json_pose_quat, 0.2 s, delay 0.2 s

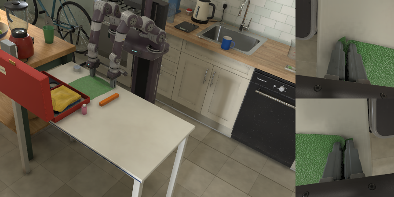R 416 -93 814, -1 0 -100, -100 -2 1, 8. L 415 106 814, 1 0 -100, 100 1 1, 9. Base. Camera 1836 1296 2048, -69 -43 -58, -60 79 12
{"right": {"position": [0.416, -0.093, 0.814], "rotation": [0.003, 0.713, -0.701, -0.003], "gripper": 0.008}, "left": {"position": [0.415, 0.106, 0.814], "rotation": [0.006, 0.703, 0.711, 0.004], "gripper": 0.009}, "base": [0.000, 0.000, 0.000]}

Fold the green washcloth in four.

{"right": {"position": [0.419, -0.093, 0.811], "rotation": [0.004, 0.712, -0.702, -0.003], "gripper": 0.005}, "left": {"position": [0.414, 0.107, 0.811], "rotation": [0.005, 0.704, 0.711, 0.003], "gripper": 0.004}}
